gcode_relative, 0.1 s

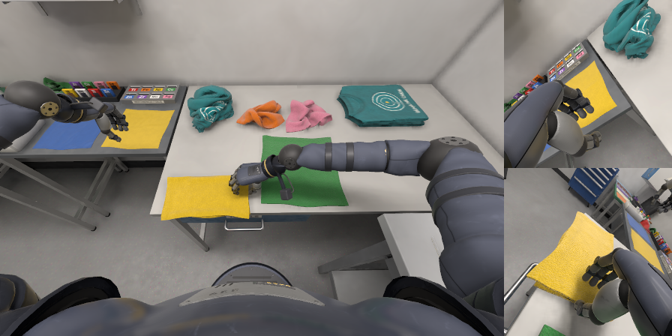R 412 26 852, 0 17 -99, -1 99 17, 31, tips 15 24 124, 21 70 125, 4 69 125, -12 71 122, -28 73 109. L 544 419 1003, 0 0 -100, -100 0 0, 31, tips 15 -24 124, 21 -70 125, 4 -70 125, -12 -71 122, -28 -73 109. Base. Head 0 56. Camera 121 0 1427, 56 0 -83, 0 -100 0

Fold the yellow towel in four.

T1 G91 G1 X0.3 Y-0.2 Z-3.8 A0.4 B0.1 C0.1 S30.9
T2 G91 G1 X0.0 Y0.0 Z0.0 A0.0 B0.0 C0.0 S31.6
